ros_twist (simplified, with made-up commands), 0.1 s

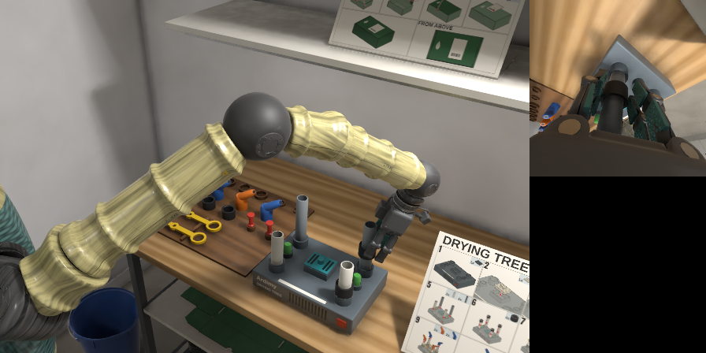R 756 -621 153, -11 30 -95, -94 -35 0, 44. Camera -210 -933 988, 70 47 -54, 56 -83 0

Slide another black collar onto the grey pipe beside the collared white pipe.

twist: {linear: {x: -0.001, y: 0.002, z: -0.103}, angular: {x: 0.00, y: 0.00, z: 0.00}}
gripper: {position: 0.034}
